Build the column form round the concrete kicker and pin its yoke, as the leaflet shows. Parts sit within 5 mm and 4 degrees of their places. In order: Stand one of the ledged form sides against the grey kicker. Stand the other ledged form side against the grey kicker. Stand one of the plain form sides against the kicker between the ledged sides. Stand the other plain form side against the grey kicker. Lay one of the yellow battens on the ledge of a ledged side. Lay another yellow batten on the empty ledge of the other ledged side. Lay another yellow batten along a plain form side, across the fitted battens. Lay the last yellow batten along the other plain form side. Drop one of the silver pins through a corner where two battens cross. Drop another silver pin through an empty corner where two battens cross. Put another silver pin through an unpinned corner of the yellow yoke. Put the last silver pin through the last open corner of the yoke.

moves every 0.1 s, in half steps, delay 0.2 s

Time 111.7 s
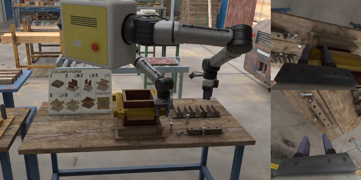C521 R599641605500600501541499591040e606549537 L538665594500600508401501490035e489591649

hold
hold
L501498498498500499500
L501498498496500500500
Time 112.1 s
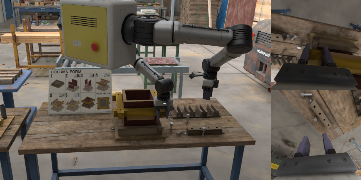C521 R599641605500600501541499591040e606549537 L538666594500600505401501490035e488592650

L499500497496500500500
L499500497497500501500
hold
hold
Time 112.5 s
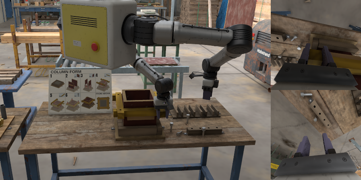C521 R599641605500600501541499591040e606549537 L538666594501600503401501490035e487593650

hold
L500502500496500500514
hold
hold
hold
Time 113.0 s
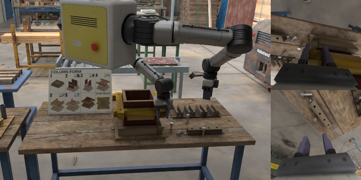C521 R599641605500600501541499591040e606549537 L538666593500600502401500490035e487593650

hold
L500500500
hold
hold
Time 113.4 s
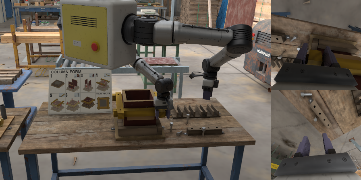C521 R599641605500600501541499591040e606549537 L538666593500600501401500490049e487593651

R500520500 L500478500
R500542500500500500494 L499456502
R500566500 L499442506
R501584498 L494436513e505464531
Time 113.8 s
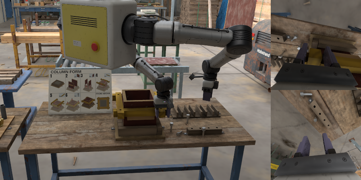C521 R599646605500600501541499591040e605551539 L538661593500600501400501490049e487591652

R499596497 L478434529e493460550
R498598499 L461436549
R498596499 L445448567
R501588498e485550540 L435460575
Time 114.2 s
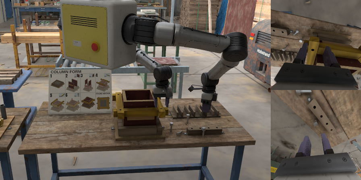C521 R599666605500600501541499591034e604562546 L534647599501600501401501490049e485583663

R501568498500502500500 L429472581
R500544500 L429478586
R500520500 L428484583
L428486583
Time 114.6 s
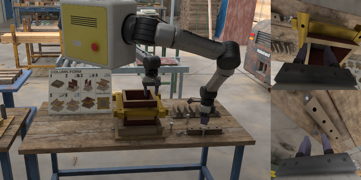C521 R599681604500600501542499591034e601571553 L519640617501600501401501490049e471577681

L427488585
L427488585
L427490582e402464550
L428492583e399462544
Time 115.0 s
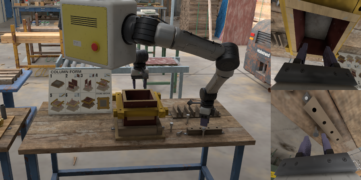C521 R599681605500600501542499591034e601571553 L503637635501600501401501490049e451571695

L427492585e392464535
L426492584
L427494585
L427494585
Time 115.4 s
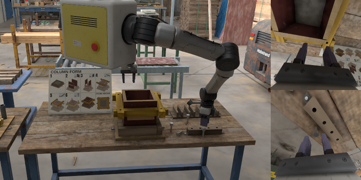C521 R599681605500600501542499591034e601571553 L487635653501600501401501490049e427563703

L427494585
L428494583
L426496584
L427496585
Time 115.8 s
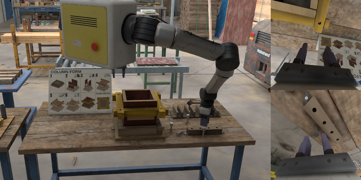C521 R599681604500600501542499591034e601571553 L471634672501600501400501490049e402556703

L427496585e413470477
L428494583
L427496585
L427498585
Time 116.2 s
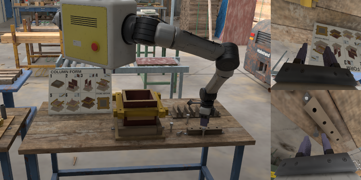C521 R599681604500600501542499591034e601571553 L456633690501600501400501490049e382551698

L429498586
L429498586
L429498586
L429500586
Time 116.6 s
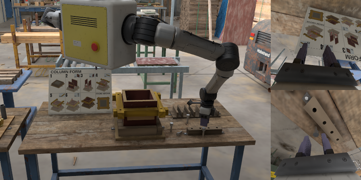C521 R599681604500600501542499591034e601571553 L440632709501600501401501490049e369549692

L429502586e481490489
L430502584
L432502585
L436506578
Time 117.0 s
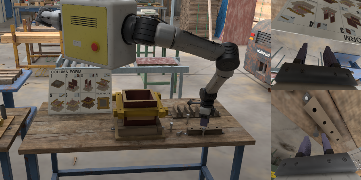C521 R599681604500600501542499591034e601571553 L424632728501600501400501490049e364547689

L451506561
L467504543
L485502521
hold
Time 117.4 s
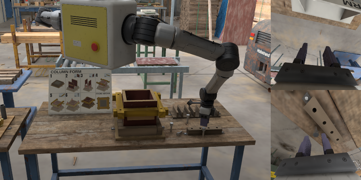C521 R599681604500600501542499591034e601571553 L413633742501600501400501490049e364548689

hold
L500500500
hold
R500512500
R500530500
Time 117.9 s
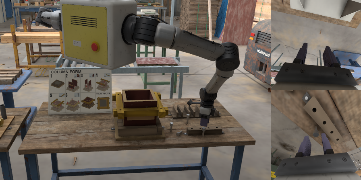C521 R599681604500600501542499591034e601571553 L413633742500600501400501490049e364548689

R500540500
R499540502500498500500
R500530500
R500514500500500500500
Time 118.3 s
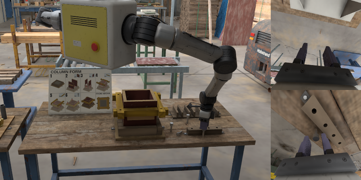C521 R599689604500600501541499591034e599577556 L413633742500600501401500490049e364548689

R502502501
hold
R499498502500500500466
R500500500
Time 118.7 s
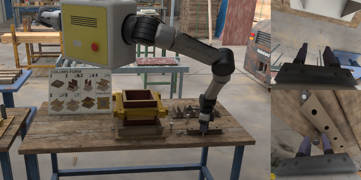C521 R599691605500600501541499591034e598578556 L413633742500600501400501490049e364548689

hold
R500500500
hold
hold
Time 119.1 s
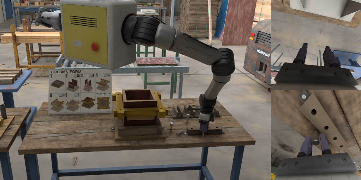C521 R599691605500600501542499591020e598578556 L413633742500600501401501490049e364548689

hold
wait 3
R493484500
R481464500e510484476
R463446499e514474466
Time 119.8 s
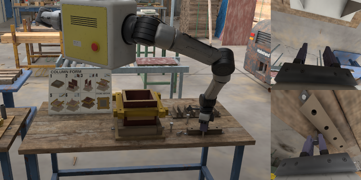C521 R598689605500600501541499591018e598577556 L413633742500600501401500490049e364548689

R445436497
R434428500
R433426499
R433426499
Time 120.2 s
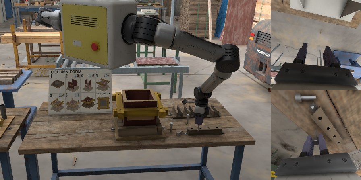C521 R588676605500600501541499591018e601570549 L413633742500600501401501490049e364548689

R433428499
R430428500
R430430500e505476503
R426432499e504478512
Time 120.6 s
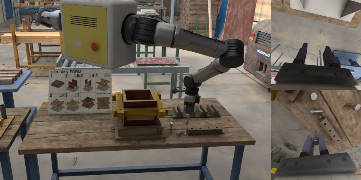C521 R573660604500600501542499591018e603564546 L413633742500600501401501490049e364548689

R423436500
R418444499
R414456499498500499500
R411472500
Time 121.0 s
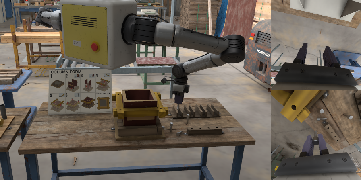C521 R556646604500600501542499591018e604561549 L413633742500600501401501490049e364548689

R415488497
R437506496
R463516499
R487512499
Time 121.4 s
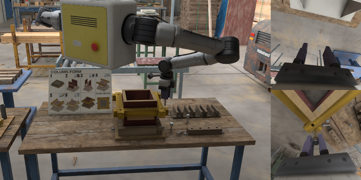C521 R539642604501600500541499591018e601566560 L413633742500600501401500490049e364548689

hold
hold
R500500500
hold
